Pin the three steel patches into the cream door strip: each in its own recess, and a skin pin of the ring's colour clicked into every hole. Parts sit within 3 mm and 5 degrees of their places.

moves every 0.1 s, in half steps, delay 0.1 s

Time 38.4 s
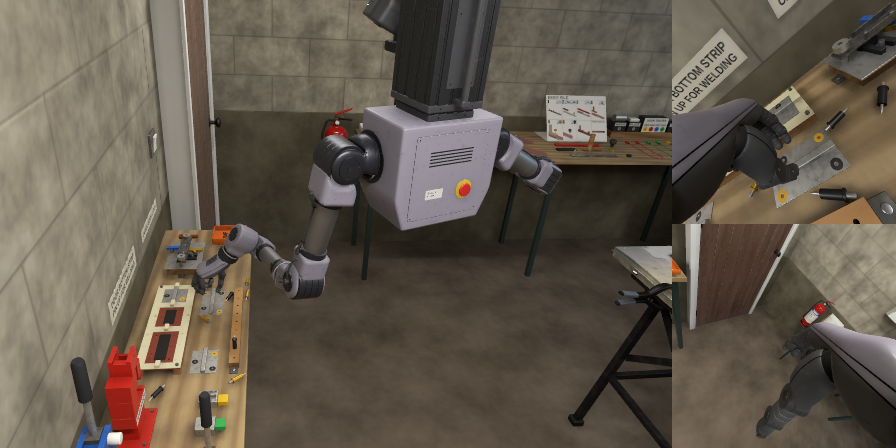C528 R597669700500600500455500589096t515488623i526605624m505606625r484606622l460602603e670650630 L413748600499600500599501511031t515476624i522430626m505430626r489460566l473463559e488694538

hold
hold
hold
L500520500500500498500
L498538500
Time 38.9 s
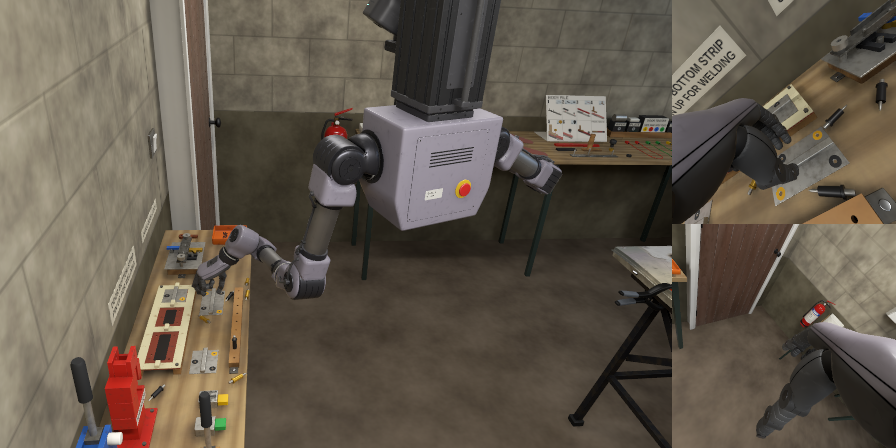C528 R597669700500600500455500589096t515488623i526605624m505606625r484606622l460602603e670650630 L413749600499600500599501511031t515476624i522430626m505430626r489460566l473463559e488694538

L500538500
L500528500
L500516500
hold
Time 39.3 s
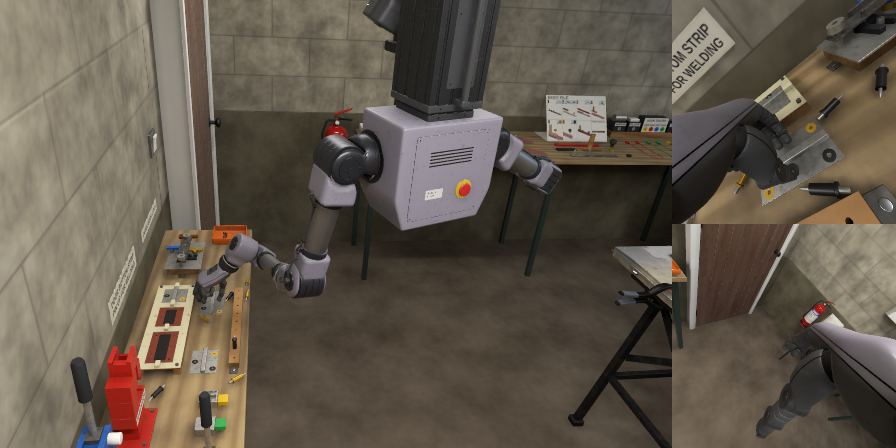C528 R597669700500600500455500589096t515488623i526605624m505606625r484606622l460602603e670650630 L413756600500600500599500511031t515476624i523430626m505430626r489460566l473463559e489694540

hold
Lt500498500i500503500m500502500
Lt500495500i499506500m500506500
Li499506500
Lt500496500i499507500m500506500
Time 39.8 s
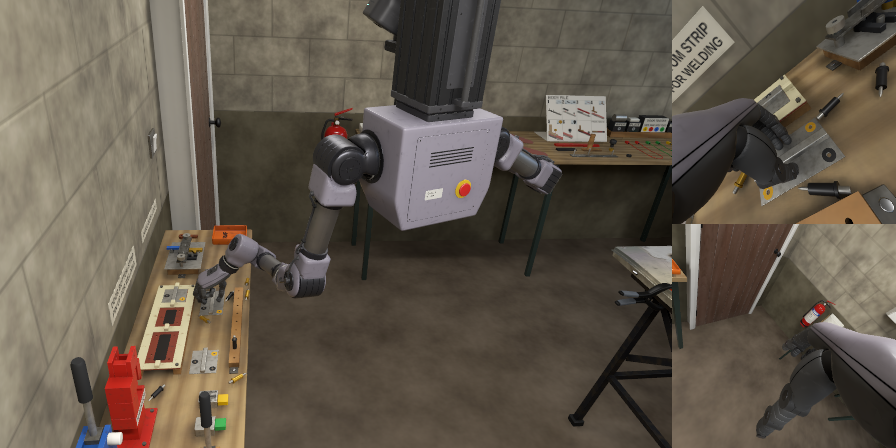C528 R597669700500600500455500589096t515488623i526605624m505606625r484606622l460602603e670650630 L413756600500600500599500511028t515475624i522432626m505431626r489460566l473463559e489694540

Lt500496500i499507500m500506500
Lt500496500i499507499m500506499
Lt500496500i499507499m500506499
Lt500496500i499506500m500505500
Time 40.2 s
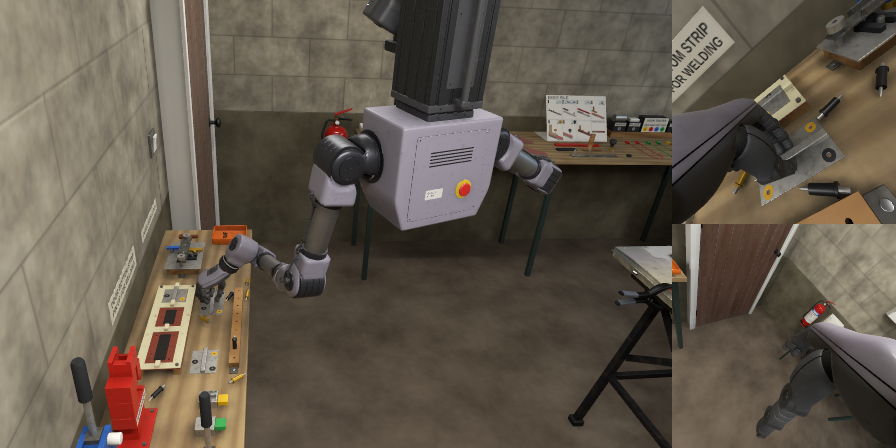C528 R597669700500600500455500589096t515488623i526605624m505606625r484606622l460602603e670650630 L413756600500600500599500511013t515469624i521442626m505441625r489460566l473463559e489694540

Lt500499500i500501500m500499500
Lt501491497i500504498m500502498r500500499
Lt502483494i499508496m500506496r500500497l500500498
Lt502478492i499511495m500509496
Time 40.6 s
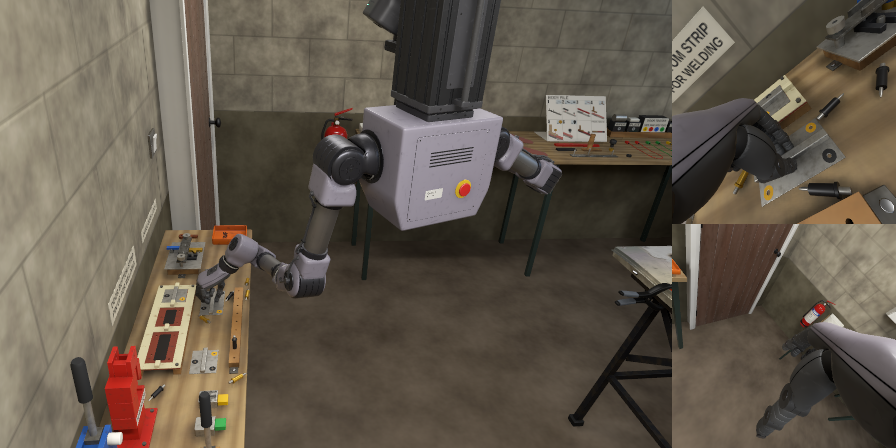C528 R597669700500600500455500589096t515488623i526605624m505606625r484606622l460602603e670650630 L413756600500600500599500511010t515468625i521443626m505442625r489460566l473463559e489694540

Lt502480493r500500497l500500497
Lt502480493i499512495m500509496r500500497
Ll500500498
Lr500500497l500500498
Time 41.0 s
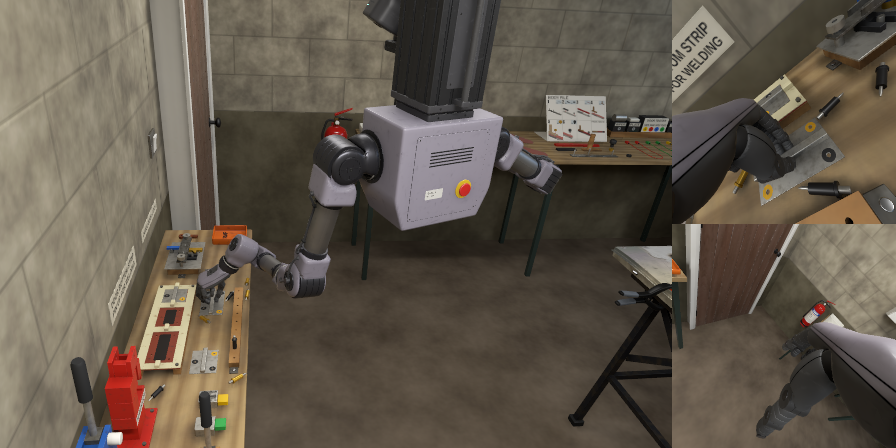C528 R597669700500600500455500589096t515488623i526605624m505606625r484606622l460602603e670650630 L413757600500600500599500511008t515466624i521444625m505443624r489460562l473463556e489694540

hold
L500496500r500499497l500499498
L497476493
L493456481
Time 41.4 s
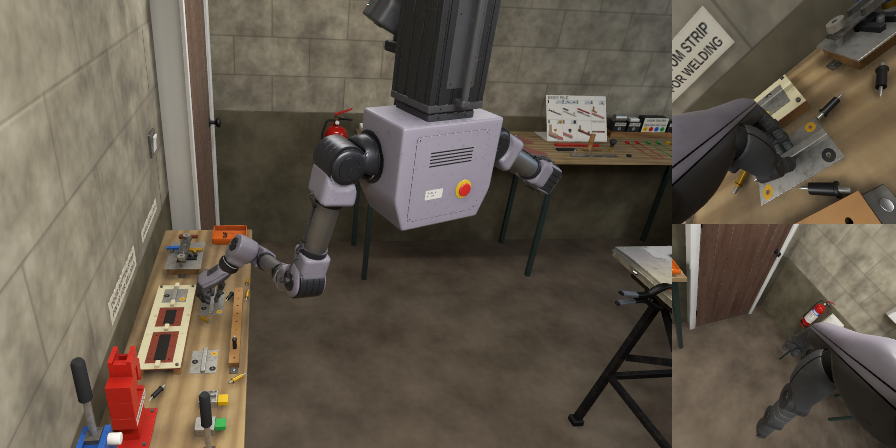C528 R597669700500600500455500589096t515488623i526605624m505606625r484606622l460602603e670650630 L413756600500600500599500511008t515466624i521444625m505444624r489460558l473462554e489694540

L483452455496500501500r500499499l500499498
L477458431
L469466418494500501500
L467474416494498501500t503479492r500499499l500499499
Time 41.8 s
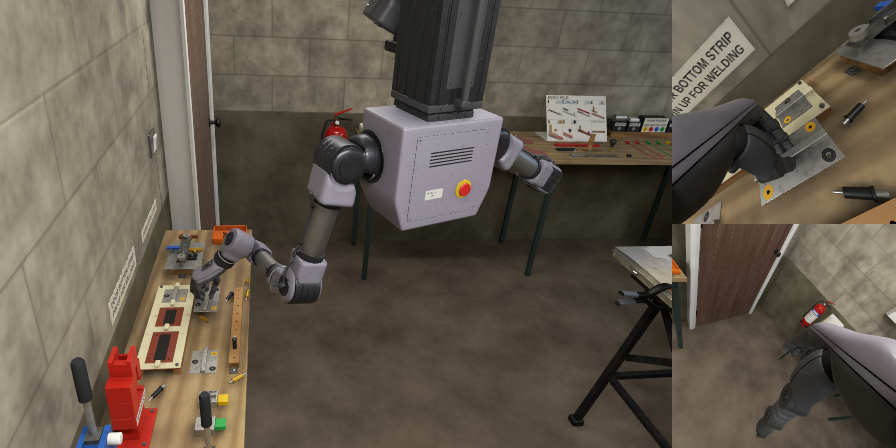C528 R597669700500600500455500589096t515488623i526605624m505606625r484606622l460602603e670650630 L410747591499600499599501511008t515466624i521444625m505444624r488458557l473461552e485693529

L467480414494498501500
L467484414493500503500
L468488420493500503500
L470490424494500501500
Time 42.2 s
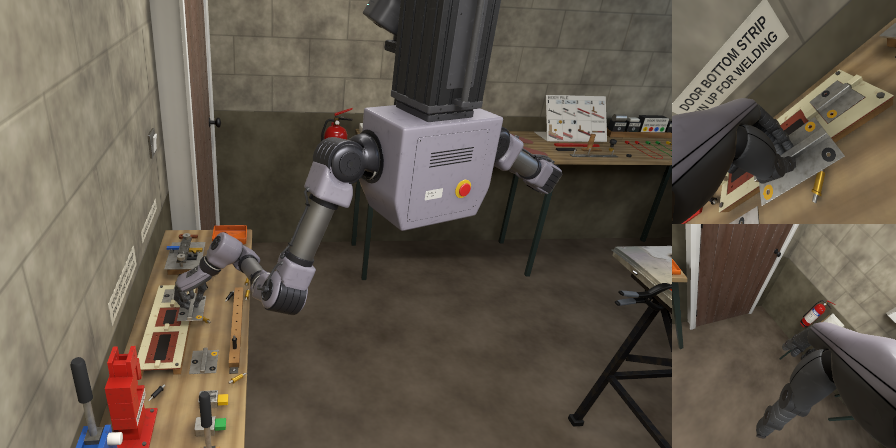C528 R597669700500600500455500589096t515488623i526605624m505606625r484606622l460602603e670650630 L403743574498600494599502511008t515466624i521444625m505443625r488457556l472460551e476686511

L470494422494500501500
L466496411493500503500
L464502407493500503500
L467506416494500501500
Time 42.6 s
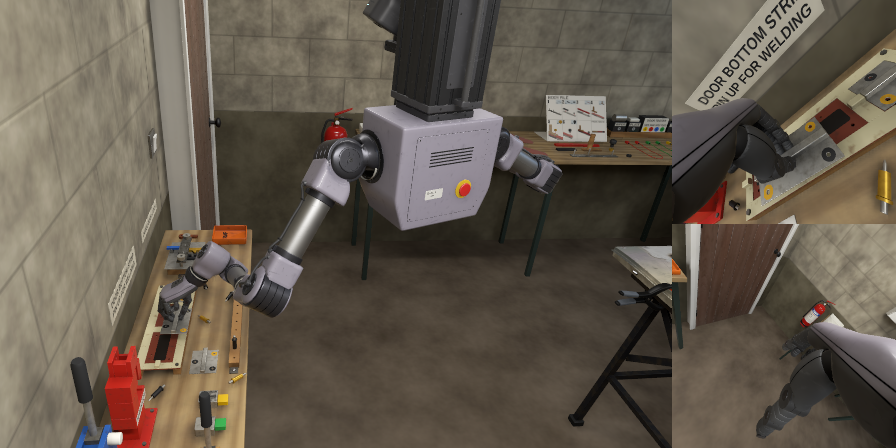C528 R597669700500600500455500589096t515488623i526605624m505606625r484606622l460602603e670650630 L397741557497599490599504511008t515466624i521444625m505443625r488457556l472460551e467674495

L476512435496498501500
L484516459
L495512481498500500500
hold
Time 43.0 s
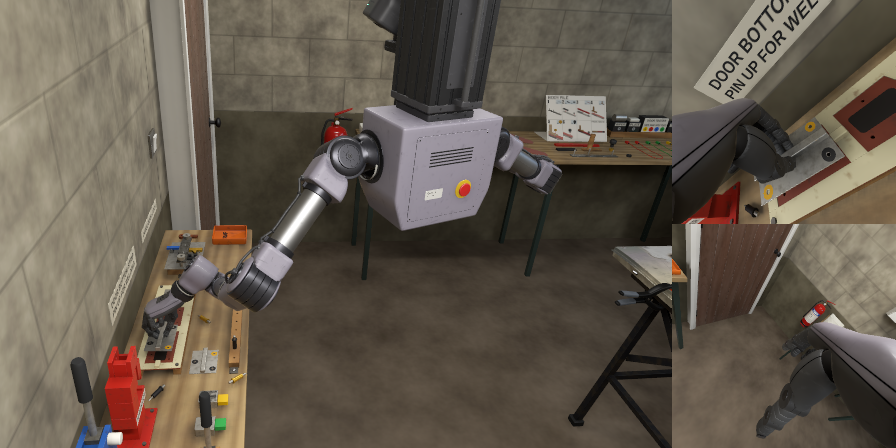C528 R597669700500600500455500589096t515488623i526605624m505606625r484606622l460602603e670650630 L390744539496599486599506511008t515466624i521444625m505443625r488457556l472460551e462664488

hold
hold
hold
L498508500500502502500
L498516500497502504500
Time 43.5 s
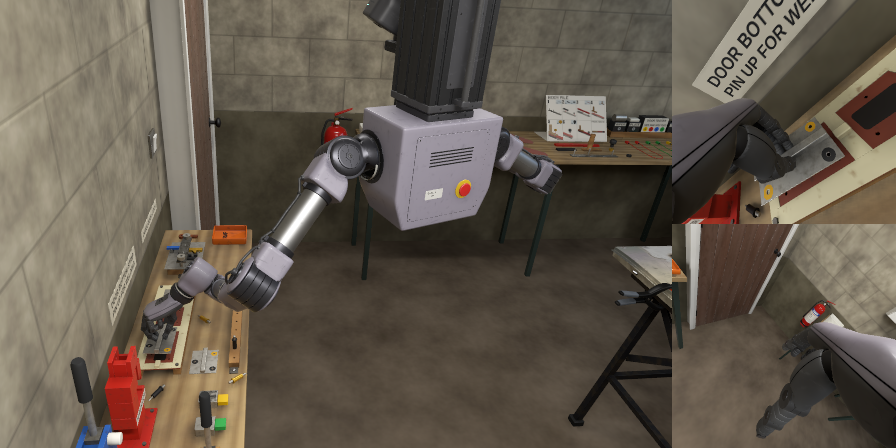C528 R597669700500600500455500589096t515488623i526605624m505606625r484606622l460602603e670650630 L390744539495599486599506511008t515466624i521444625m505443625r488457556l472460551e462664488

L500518500
L500516502
L501510504
L505504507
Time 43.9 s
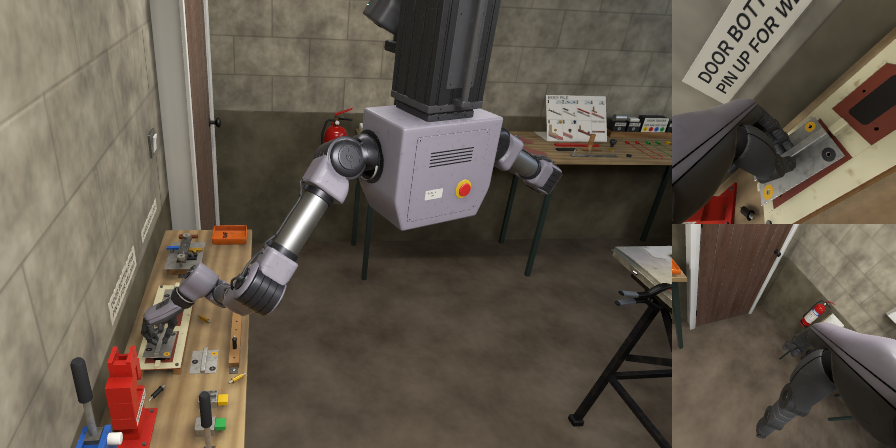C528 R597669700500600500455500589096t515488623i526605624m505606625r484606622l460602603e670650630 L390748539494599484599508510008t515466624i521444625m505443625r488457556l472460551e465669490

L505502507502500500500
L505502507504500499500
L502506502511500496500
L498510500515500494500
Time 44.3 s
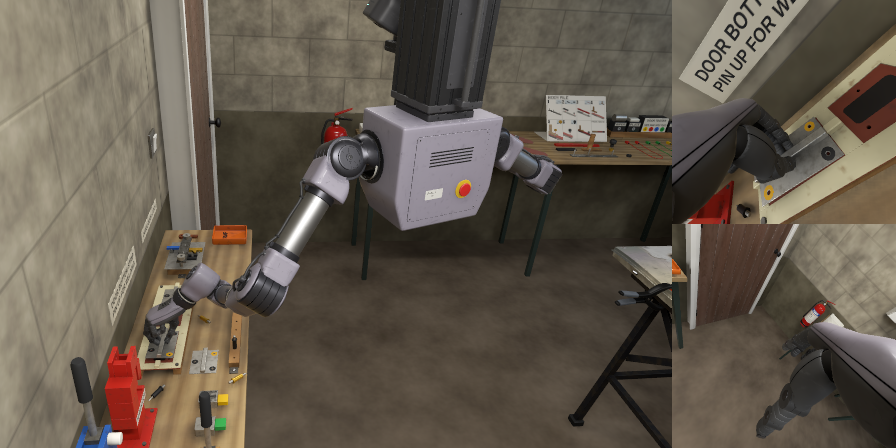C528 R597669700500600500455500589096t515488623i526605624m505606625r484606622l460602603e669650630 L391748540494599486599507510008t515466624i521443625m505443625r488457556l472460551e466670491

L498510498517500495500
L498510498517500497500
L496504497511500498500
L496500497
